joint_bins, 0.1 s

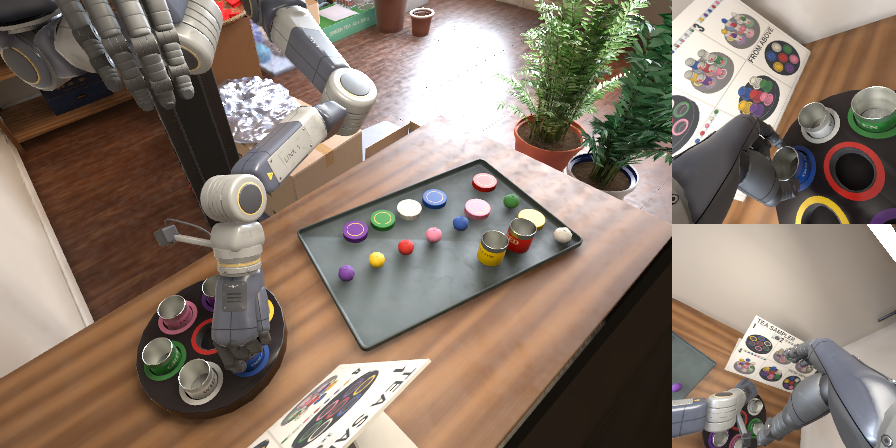R joints -41 102 29 68 -59 -116 -14, 532 -70 470, 0 0 -100, 100 0 0, 96, tips 15 -12 123, 21 106 124, 4 106 125, -13 107 122, -28 104 102. L joints -2 68 -74 59 43 -57 33, 599 -119 58, 2 -2 -100, -86 50 -3, 25, tips 14 -18 124, 15 -73 125, 6 -45 63, -10 -43 56, -22 -41 51. Torso joints 567. Base. Camera 934 -98 624, -62 29 -73, 49 87 -8

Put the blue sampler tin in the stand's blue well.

128 128 128 128 128 128 128 255 128 128 128 128 128 128 128 128 128 128 128 128 128 128 128 129 128 128 129 128 127 128 74 127 138 130 127 119 130 128 128 128 128 128 128 128 128 128 128 128 128 128
